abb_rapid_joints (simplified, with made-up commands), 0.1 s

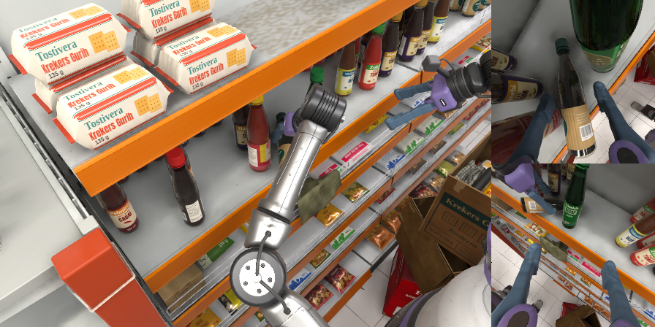R joints 133 59 -76 116 -78 85 -138, 419 -215 1427, 70 31 -64, 40 -92 0, 100. L joints 110 5 -67 71 -104 96 22, 568 -31 1360, 53 -20 -82, -62 -76 -21, 67. Torso joints 316. Camera 138 440 1952, 55 -41 -73, -66 -75 -7
T_ROB_R: MoveAbsJ [132.7,58.6,-76.2,115.5,-78.2,84.7,-138.4], v10, fine, tool0;
T_ROB_R: g_MoveTo 100.0;
T_ROB_L: MoveAbsJ [109.8,5.3,-66.7,71.0,-104.3,95.5,22.1], v10, fine, tool0;
T_ROB_L: g_MoveTo 67.0;
Set_torso [315.9];

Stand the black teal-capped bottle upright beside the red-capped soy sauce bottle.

T_ROB_R: MoveAbsJ [132.6,58.7,-76.2,115.5,-78.2,84.7,-138.5], v10, fine, tool0;
T_ROB_L: MoveAbsJ [108.1,5.0,-67.3,68.9,-103.6,95.4,21.6], v150, fine, tool0;
